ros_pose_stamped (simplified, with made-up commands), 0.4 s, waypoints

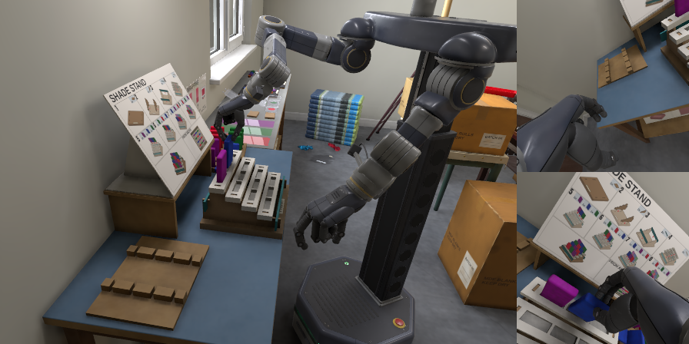R 564 -115 250, 5 -2 -100, 85 -52 5, 11, tips 15 34 124, 24 60 125, 6 60 124, -10 43 56, -22 42 51. L 503 329 181, 0 0 -100, -98 21 0, 58, tips 15 -10 124, 24 -84 126, 7 -83 126, -10 -40 66, -21 -39 60. Base. Camera 860 795 644, -35 -81 -47, -92 38 5
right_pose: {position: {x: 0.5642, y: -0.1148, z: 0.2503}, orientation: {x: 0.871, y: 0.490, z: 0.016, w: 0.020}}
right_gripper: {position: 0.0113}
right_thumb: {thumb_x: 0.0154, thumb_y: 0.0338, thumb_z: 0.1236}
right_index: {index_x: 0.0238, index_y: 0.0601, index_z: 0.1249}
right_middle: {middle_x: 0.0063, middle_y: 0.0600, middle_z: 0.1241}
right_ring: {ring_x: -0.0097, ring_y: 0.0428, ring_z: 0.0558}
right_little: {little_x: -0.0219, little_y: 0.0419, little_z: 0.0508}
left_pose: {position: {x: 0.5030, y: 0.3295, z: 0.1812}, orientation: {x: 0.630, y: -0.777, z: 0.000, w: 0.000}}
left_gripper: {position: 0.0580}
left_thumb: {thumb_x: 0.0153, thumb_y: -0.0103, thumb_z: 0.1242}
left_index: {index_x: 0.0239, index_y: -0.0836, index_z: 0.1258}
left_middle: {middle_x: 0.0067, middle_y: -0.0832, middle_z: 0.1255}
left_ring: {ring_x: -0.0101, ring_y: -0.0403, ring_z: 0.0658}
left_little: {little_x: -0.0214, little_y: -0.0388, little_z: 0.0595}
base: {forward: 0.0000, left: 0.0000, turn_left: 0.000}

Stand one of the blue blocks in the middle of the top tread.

right_pose: {position: {x: 0.5660, y: -0.1139, z: 0.2484}, orientation: {x: 0.870, y: 0.493, z: 0.019, w: 0.019}}
right_gripper: {position: 0.0000}
right_thumb: {thumb_x: 0.0176, thumb_y: 0.0580, thumb_z: 0.1135}
right_index: {index_x: 0.0218, index_y: 0.0482, index_z: 0.1207}
right_middle: {middle_x: 0.0054, middle_y: 0.0481, middle_z: 0.1181}
right_ring: {ring_x: -0.0098, ring_y: 0.0430, ring_z: 0.0557}
right_little: {little_x: -0.0216, little_y: 0.0419, little_z: 0.0507}
left_pose: {position: {x: 0.5030, y: 0.3292, z: 0.1815}, orientation: {x: 0.631, y: -0.776, z: 0.000, w: 0.002}}
left_gripper: {position: 0.0590}
left_thumb: {thumb_x: 0.0152, thumb_y: -0.0106, thumb_z: 0.1242}
left_index: {index_x: 0.0239, index_y: -0.0838, index_z: 0.1258}
left_middle: {middle_x: 0.0066, middle_y: -0.0828, middle_z: 0.1255}
left_ring: {ring_x: -0.0102, ring_y: -0.0404, ring_z: 0.0660}
left_little: {little_x: -0.0208, little_y: -0.0385, little_z: 0.0597}
base: {forward: 0.0000, left: -0.0001, turn_left: 0.000}
